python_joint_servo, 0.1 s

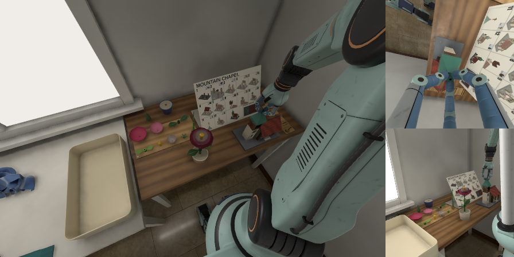R joints 37 13 115 9 45 -32, 344 -249 251, 5 1 -100, 98 -19 5, 9, tips 0 -11 146, 12 6 146, -10 6 146. Torso joints 286. Base. Camera 38 189 763, 52 -17 -84, -31 -95 0
arm.servo_j([0.643, 0.231, 2.001, 0.156, 0.780, -0.560])
arm.gripper.move(0.009)
arm.move_thumb(0.000, -0.011, 0.146)
arm.move_index(0.012, 0.006, 0.146)
arm.move_middle(-0.010, 0.006, 0.146)
torso.move(0.286)
base.move(0.000, 0.000, 0.000)

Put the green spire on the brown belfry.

arm.servo_j([0.643, 0.233, 2.001, 0.156, 0.779, -0.560])
arm.gripper.move(0.011)
arm.move_thumb(0.000, -0.013, 0.146)
arm.move_index(0.014, 0.008, 0.146)
arm.move_middle(-0.012, 0.007, 0.147)
